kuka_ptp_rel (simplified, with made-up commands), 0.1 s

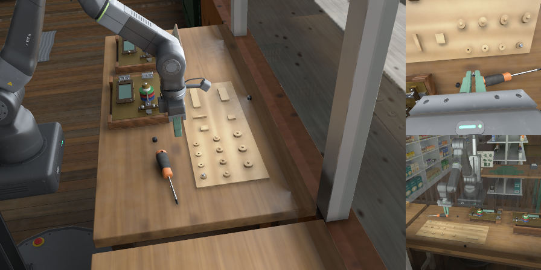R joints 2 39 91 0 50 -2, 534 -86 69, 0 0 -100, 0 -100 0, 8. Torso joints 503. Base. Camera 479 -1080 815, 10 79 -61, 99 -16 -4

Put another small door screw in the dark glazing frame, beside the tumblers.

PTP_REL {A1 -2.66, A2 -1.37, A3 2.50, A4 -0.01, A5 -1.13, A6 2.67}
GRIP(5.3)
